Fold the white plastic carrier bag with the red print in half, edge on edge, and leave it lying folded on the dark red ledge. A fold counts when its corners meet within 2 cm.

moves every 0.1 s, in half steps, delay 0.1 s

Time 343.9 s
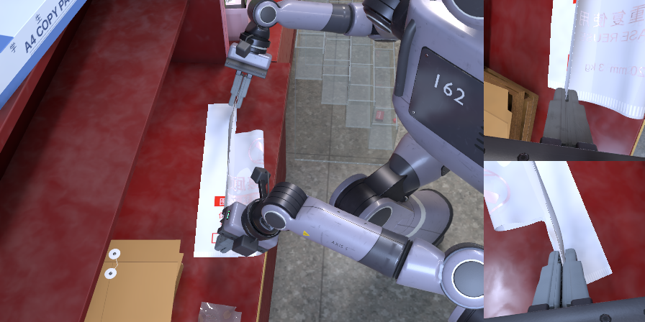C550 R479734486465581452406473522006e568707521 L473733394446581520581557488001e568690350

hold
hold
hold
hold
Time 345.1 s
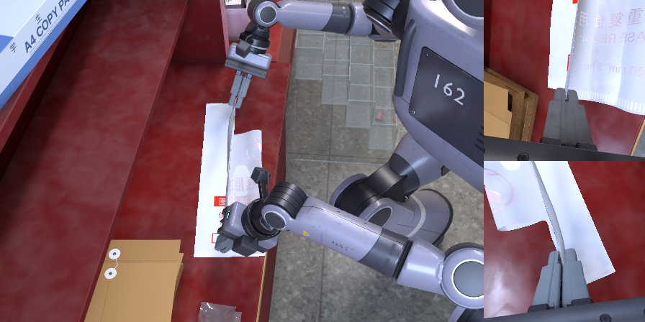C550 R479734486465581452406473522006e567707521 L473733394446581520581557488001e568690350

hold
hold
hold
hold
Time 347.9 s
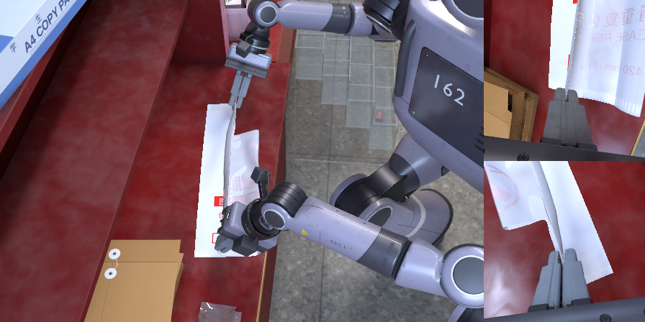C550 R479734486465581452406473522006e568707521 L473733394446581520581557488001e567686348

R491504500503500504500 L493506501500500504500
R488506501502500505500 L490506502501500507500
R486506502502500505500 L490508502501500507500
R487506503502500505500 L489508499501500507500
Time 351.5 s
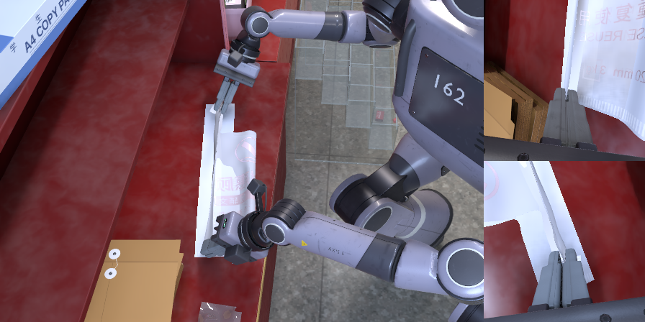C550 R469738488456578456410461521006e564710519 L466738395432570522570571490001e567687350

R500496500 L500496500
R500496500 L500496500
R500496500 L500494500
R500496500 L500496500
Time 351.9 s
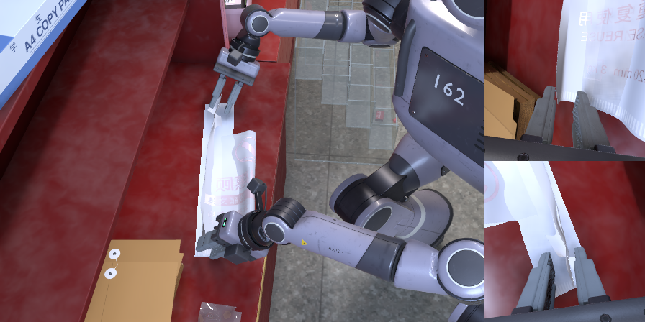C550 R469737488456578456410461521026e564710519 L466737395432570522570571490023e567687350

R500494500 L500494500
R500492500 L500492500
R500490500 L500490500
R498488499 L497488501
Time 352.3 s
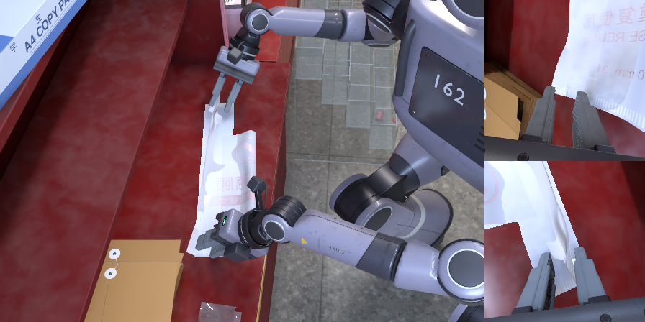C550 R469736488456578456410461521026e564709519 L466736395432570522570571490023e567687349

R497484501 L497482501
R497480501 L497480501
R500478500 L500480500
R503478499 L503478499
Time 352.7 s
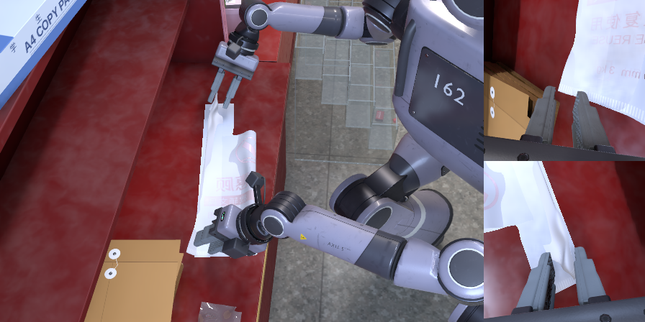C550 R469732488456578456410461521026e562708520 L466732395432570522570571490023e566685348

R504474500 L505474498
R509472500 L508472497
R517472497 L514470498e504486475
R521474497 L523472498
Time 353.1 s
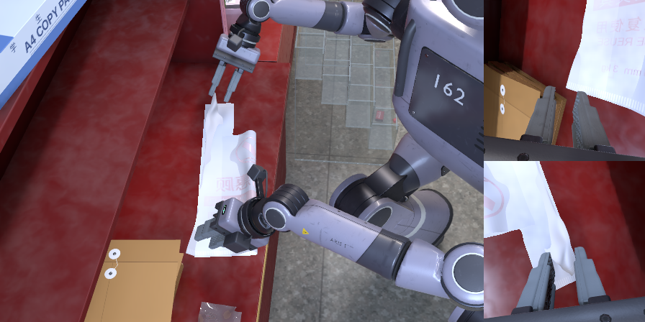C550 R471726487456578456410461521026e563707521 L467726395432570522570571490023e567683345

R529476496 L529476496
R531478496 L530480497
R527484496 L528486498
R521492497 L521492497
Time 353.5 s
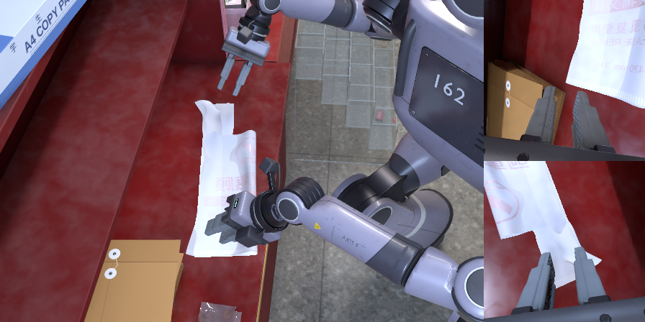C550 R477722487456578456410461521026e567707521 L473721394432570522570571490023e569682338

R512496499 L513496497
hold
hold
hold
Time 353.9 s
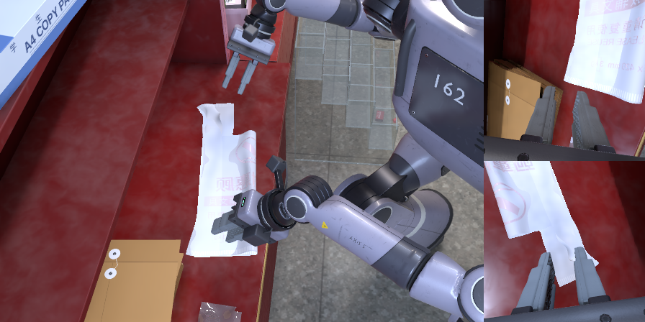C550 R478721486456578456410461521026e568706521 L475721394432570522570571490023e570683337

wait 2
R505500498501500503534 L513496497501500498536
R510498498500500504500 L529492492
R519496498501500507500 L547486486500500500500
R522496496502500510500 L559482485e529498452
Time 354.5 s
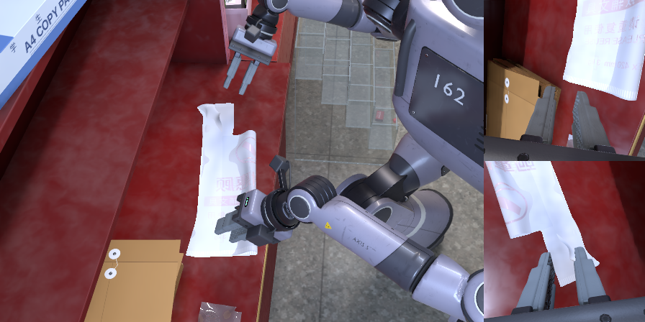C550 R479721486454578456411459521026e570707520 L478720393432570522570570491023e571683334

R527496496501500512500 L566478484
R526496497501500512500 L566478484
R525496499502500510500 L566480484
R521496497502500510500 L560482483
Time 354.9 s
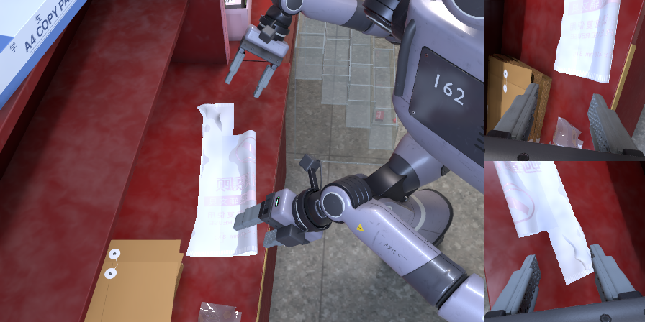C550 R484720485449574457414453520060e579708516 L491716389432570522570571491059e578683324

R517496497501500507500 L548486488
R514498498502500505500 L536490491e518494478
R507500499 L518496496
L505498498
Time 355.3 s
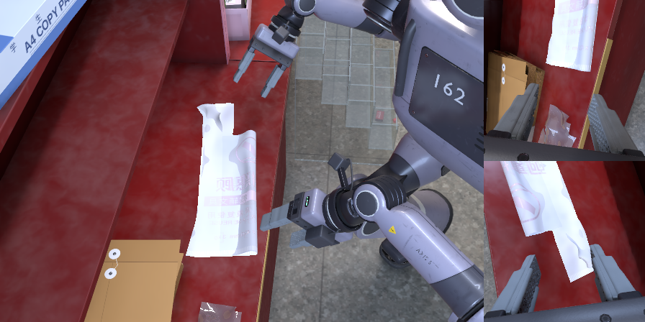C550 R488720485445572458417448519060e585708513 L501712386432570522570571491059e583683318

hold
hold
R496504489502500496464 L492508507500500500464
R495510479508500493500e479496516 L481518515499498497500
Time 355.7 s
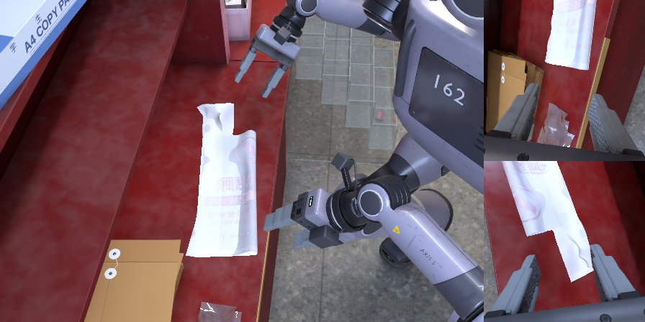C550 R488720484445572458417448519060e585708513 L501713387432570522570571491059e583683318

R489518468513498488500 L471528526497496496500
R488524461516498486500 L464532531496496498500
R487526455517500484500 L461538534496496498500
R488524456520500483500 L459538533e470510547
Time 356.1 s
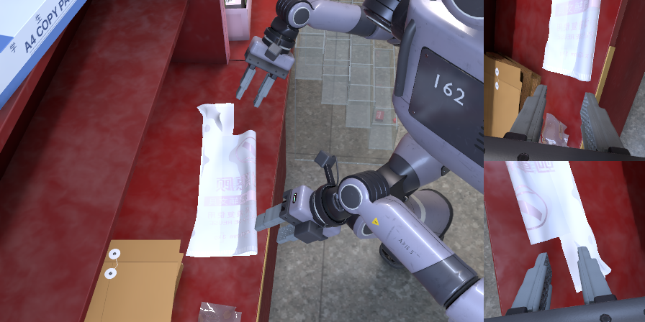C550 R486724478452580465413453514024e578708517 L495718392433572519572569491027e579684324

R487524455520500483500 L460538536499496497500e468506551
R487524455517498484500 L461536534497496496500
R489522459516498486500 L464534531496496498500
R491518464516500486500 L467530526498496499500
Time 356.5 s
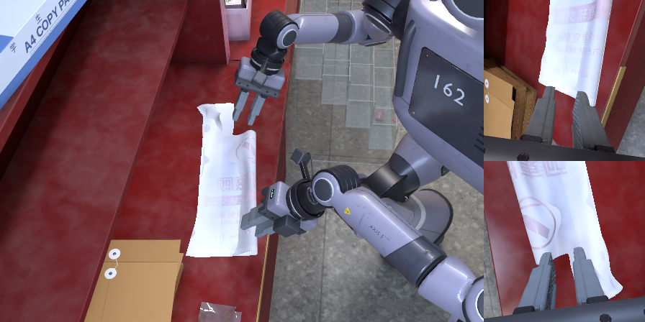C550 R483730467463590477407464507024e556709520 L486727400434574515573567492023e571687337

R492514471513500488500 L475524523
R494512481508500493500 L483518516498498499500
R496516489 L491516509
R499520497501500498500e501496503 L496518503
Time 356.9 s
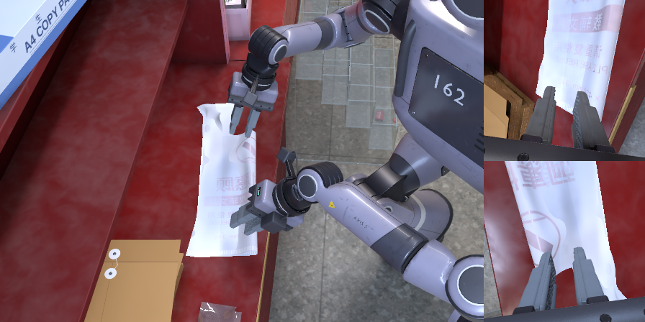C550 R481733463468593484405469505024e546709519 L482731404434574514574567492023e569688344

R501520498 L500518500
R500516500 L500514500
R500514500 L500514500
R500512500 L500512500
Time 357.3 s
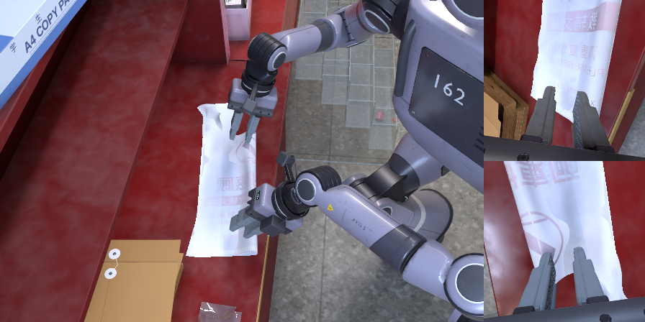C550 R481736463469594484405469505024e547709520 L482735404434574514574567492023e569690345

R501510498 L500510500
R500510500 L500510500
R502508501 L500510500
R502506501 L501508498
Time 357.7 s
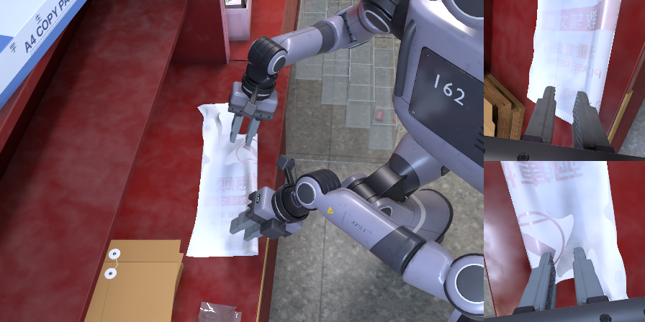C550 R482738463469594484405469505024e548709519 L482737404434574514574567492023e570691345

R503504499 L503504499
R503504499 L505502498
R506502501 L507500499e499494493
R509500500 L507500499
